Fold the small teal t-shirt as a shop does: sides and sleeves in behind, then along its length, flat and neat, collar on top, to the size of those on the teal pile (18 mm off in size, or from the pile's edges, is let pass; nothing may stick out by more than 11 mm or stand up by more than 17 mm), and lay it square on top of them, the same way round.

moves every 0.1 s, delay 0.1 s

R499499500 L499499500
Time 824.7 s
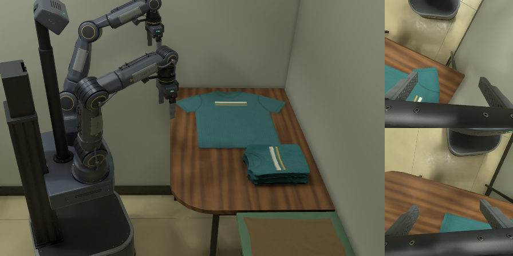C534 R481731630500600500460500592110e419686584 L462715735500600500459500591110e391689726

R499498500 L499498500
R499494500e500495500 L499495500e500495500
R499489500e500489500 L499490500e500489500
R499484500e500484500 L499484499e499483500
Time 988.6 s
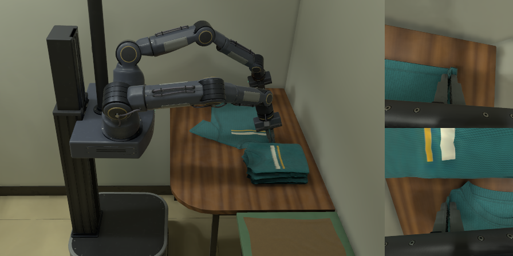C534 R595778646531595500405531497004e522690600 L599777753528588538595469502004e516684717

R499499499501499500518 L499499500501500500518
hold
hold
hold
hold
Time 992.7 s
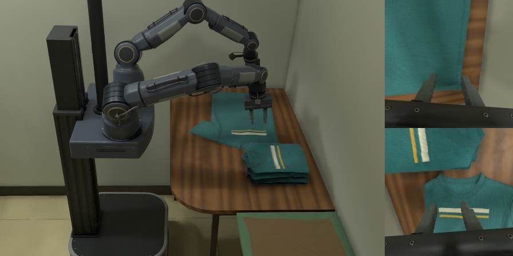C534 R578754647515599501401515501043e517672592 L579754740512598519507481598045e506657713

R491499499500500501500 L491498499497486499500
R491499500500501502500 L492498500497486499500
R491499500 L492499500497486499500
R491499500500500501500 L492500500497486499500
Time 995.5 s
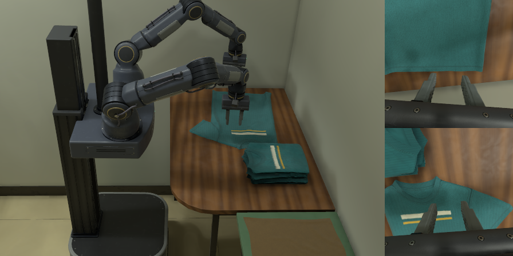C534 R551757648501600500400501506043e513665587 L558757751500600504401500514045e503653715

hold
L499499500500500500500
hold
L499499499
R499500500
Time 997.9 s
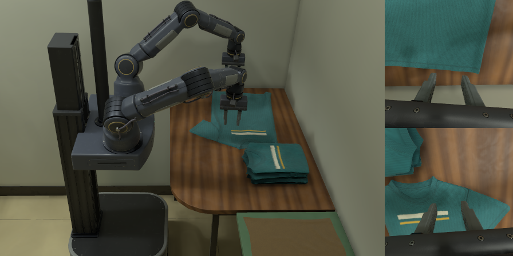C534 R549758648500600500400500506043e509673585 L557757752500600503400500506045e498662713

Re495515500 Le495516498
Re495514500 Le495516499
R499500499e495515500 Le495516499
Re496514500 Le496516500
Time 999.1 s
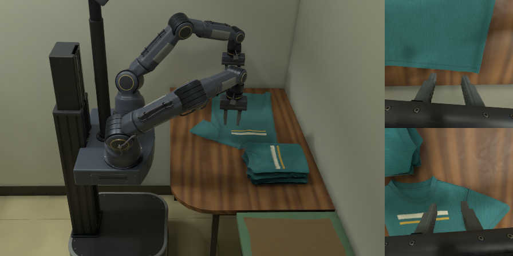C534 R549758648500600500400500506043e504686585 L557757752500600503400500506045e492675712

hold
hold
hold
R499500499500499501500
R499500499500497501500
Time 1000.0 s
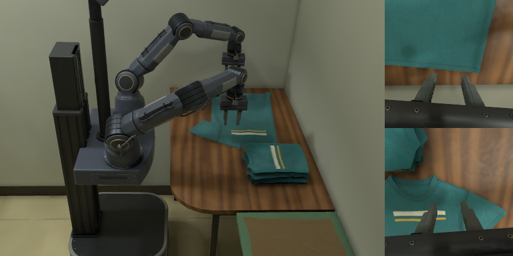C534 R549758648499600500400499493043e505686585 L557757752500600504400500506045e492675712

R499500499500480500500
R499500499500480500500 L499500499
R499501500500480500500 L499501500
R499501500500480500500
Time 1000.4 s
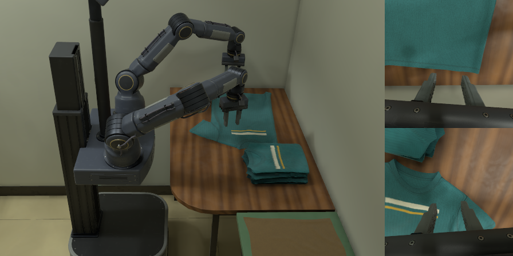C534 R549758648499600500406499466043e506688584 L557758752500600504400500506045e492675712

R499502499500480500500 L499501499
R499502499501480500500 L499501499
R499502499501480500500 L499502499
R499502499500480499500
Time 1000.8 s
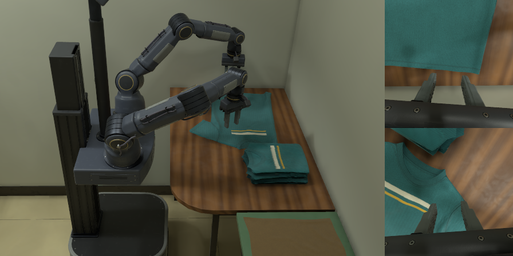C534 R549759648499600500420499440043e507690583 L557759752500600504400500506045e492675712

R499502500500481499500 L499502499
R499502500500481500500e504509499 L499502500
R499502499500481500500 L499503500
R499502499500480500500 L499502499
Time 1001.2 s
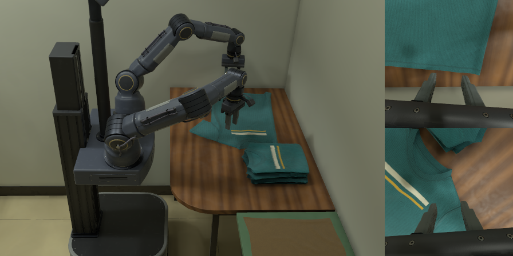C534 R549760648499600500440500420043e508692582 L557760752500600504400500506045e493676712

R499502500500480500500 L498502499
R499504499500480500500 L498503499
R499504499500480500500 L499504500
R499504499500480500500 L499504499
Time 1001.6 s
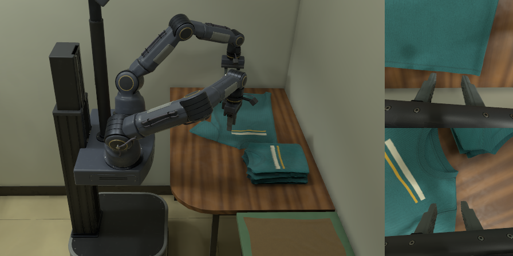C534 R549762648500600500466500406043e509694581 L557761752500600504400500506045e493676712

R499504500500480500500 L499503500
R499504500500480500500 L499504499
R499504500500481500500 L499504499
R499504499500480500500 L499505499
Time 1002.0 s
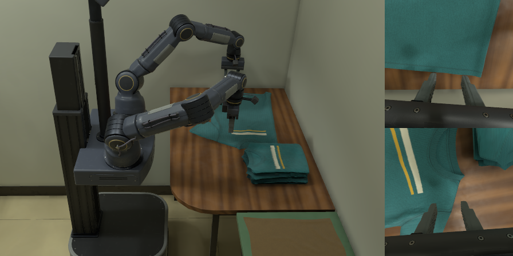C534 R549764648499600499494499400043e510697581 L557763752500600504400500506045e493677712

R499505499500480500500 L498505500
R499505499500480500500e505511497 L498505500
R499506500500480500500e505511497 L499505500
R499506499501480500500 L499505499
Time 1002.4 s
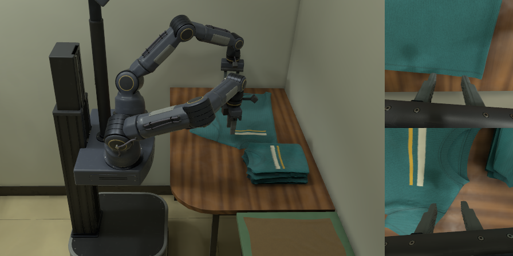C534 R549766648499600499523500403043e511700580 L557766752500600504400500506045e494677712

R499506500500480500500 L498505499
R499505499500481499500 L498505500
R499506500500480499500 L499506500
R499506499500481500500 L499506500
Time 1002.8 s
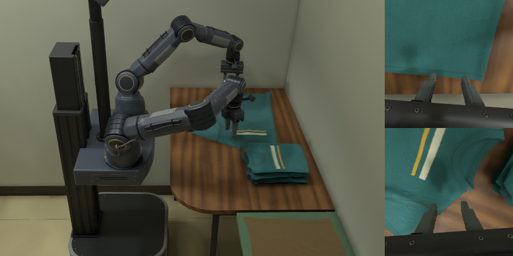C534 R549769648500600499550499413043e513702579 L556768752500600504400500506045e495678712

R499507500500480500500 L499507499
R499507499500480500500 L498507499
R499507499500480500500 L498507499
R499507499500480500500 L499507499
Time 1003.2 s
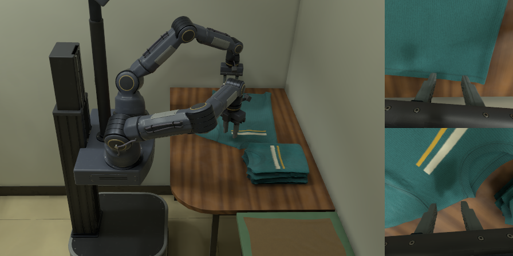C534 R549772648500600499573499431043e514705578 L556772752500600504400500506045e496679713

R499508500500480500500 L499507499
R499508500500480500500 L499507499
R499507499500481500500 L498508500
R499508499500481500500e503511498 L498508500
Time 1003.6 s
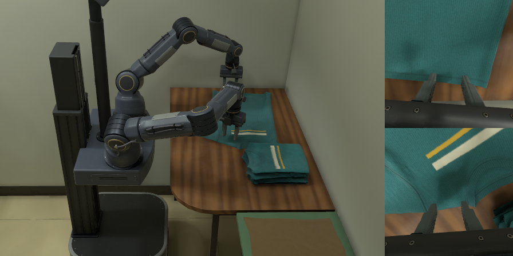C534 R549775648500600499589500455043e515708578 L556775752500600504400500506045e497680713

R499509499500480500500e504513498 L498508499
R499509500500480500500 L499508499
R499507500500483500500 L499507500
R498506500501487500500 L498506500
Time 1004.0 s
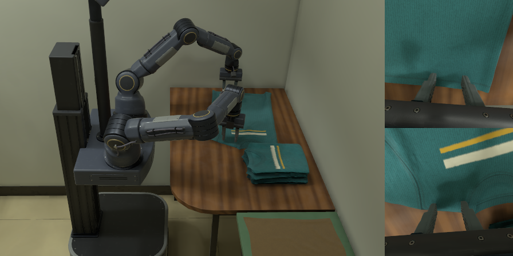C534 R549779648500600499598500482043e516712577 L556779752500600504400500506045e498681713

R499504499501491500500 L499504500
R499502499500494500500 L499502499
hold
hold
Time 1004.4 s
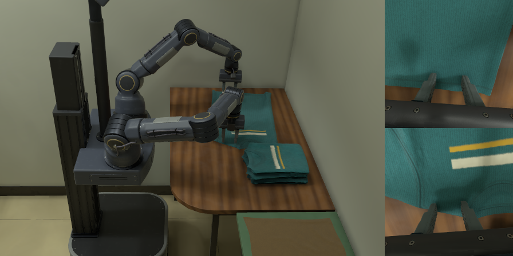C534 R549781648500600500600500494043e516713577 L556781752500600504400500506045e498682713

hold
L499499500
hold
R500499499 L499500501
hold
R499499499
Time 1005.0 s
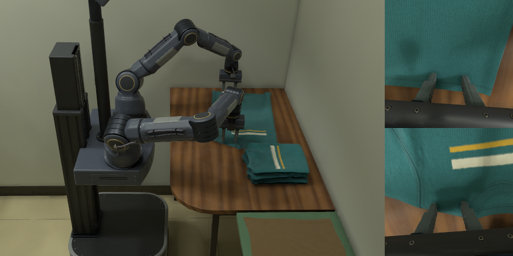C534 R549781648500600500600500494043e516713577 L556781752500600504400500506045e498682713

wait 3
R499500500 L499500500
R499501500 L499501500
R499503499 L499502500
R499503499 L499503499
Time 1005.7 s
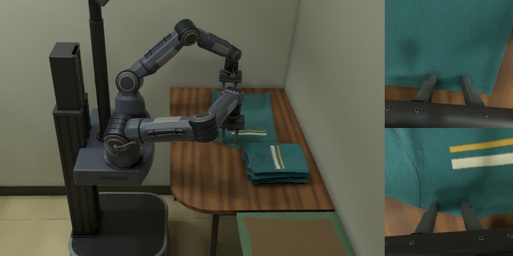C534 R549781648500600500600500494043e516713577 L556781752500600504400500506045e499682713

R499503499 L499503499
R499502500 L499502500500500500497
R500503500 L499503500500500500496
R500503500 L499503499500500500509
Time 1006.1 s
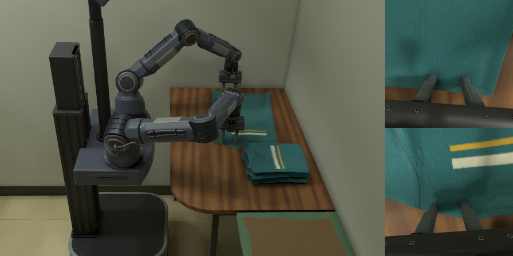C534 R549782648500600500600500494043e516714577 L556782752500600504400500506045e499683714

R499503500
L499502499
hold
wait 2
R500502500500500500497 L499503500500500501496
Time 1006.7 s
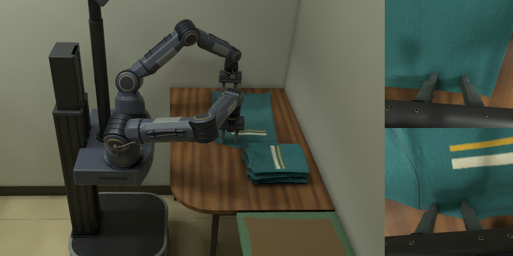C534 R549782648500600500600500494043e516714577 L556782752500600504400500506043e499683714

L499502500
hold
hold
R499502499 L498502499500500500500
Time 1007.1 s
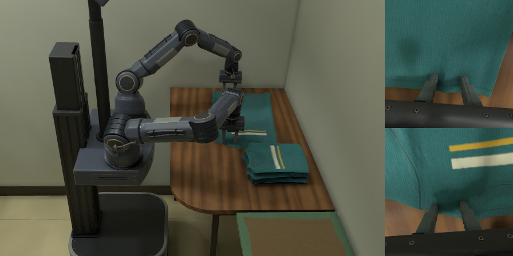C534 R549782648500600500600500494040e517714577 L556782752500600504400500506040e499683714

hold
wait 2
R499502499500500500496 L498503500500500500496
hold
L498502499
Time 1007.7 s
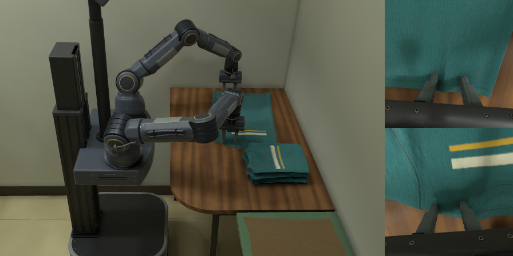C534 R549782648500600500600500494040e516714577 L556782752500600504400500506040e499683714

R499503500
hold
R499502499
L499503500
hold
R499502500500500500496 L499502500500500501496
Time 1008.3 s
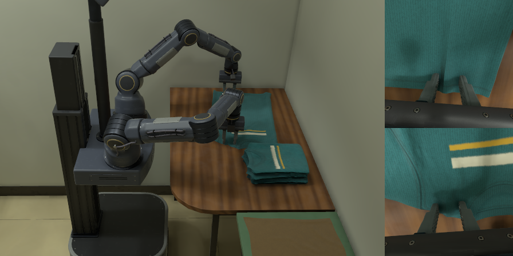C534 R549782648500600500600500494036e516714577 L556782752500600504400500506036e499683714

R499503500
R499503500500500500496
R499502499
hold
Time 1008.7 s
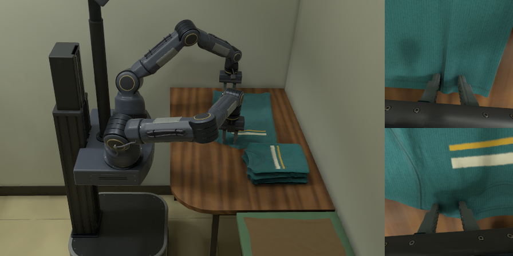C534 R549782648500600500600500494036e516714577 L556782752500600504400500506032e499683714

hold
L498503499
hold
R499503500499500500495 L498502500500500500496
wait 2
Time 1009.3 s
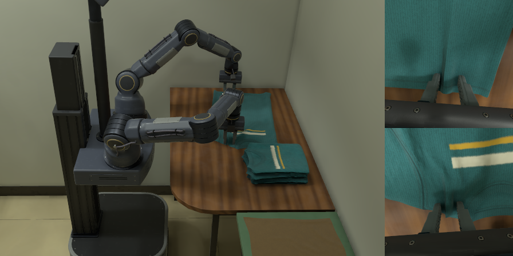C534 R549782648500600500600500494028e516714577 L556782752500600504400500506032e499683714

R499502499 L499503499
hold
hold
R499503500500500500496 L499502499500500500495
hold
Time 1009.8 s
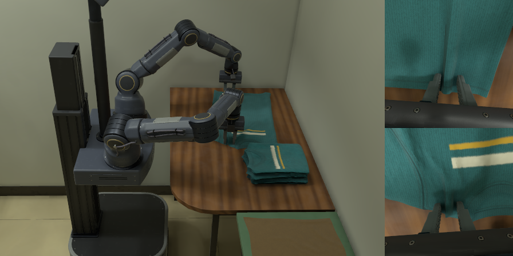C534 R549782648500600499600499494028e516714577 L556782752500600504400500506028e499683714

hold
R499502499
L498503500
hold
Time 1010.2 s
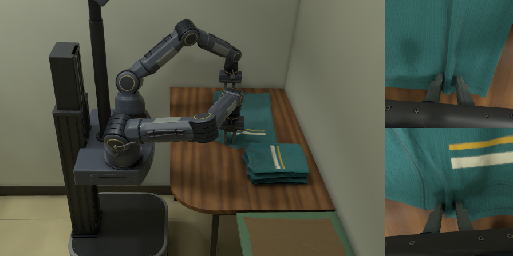C534 R549782648501600500600499494024e516714577 L556782752500600504400500506024e499683714

R499503500 L498502499
hold
R499502499500500500496 L499502500500500501496
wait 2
R499503499 L498503499
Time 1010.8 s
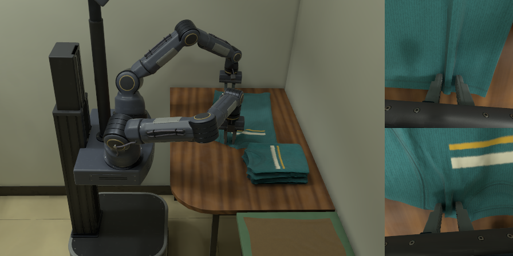C534 R549782648501600500600499494024e516714577 L556782752500600504400500506020e499683714

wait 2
R499502500
L498502500
R499503499500500500495 L498502500500500500496
hold
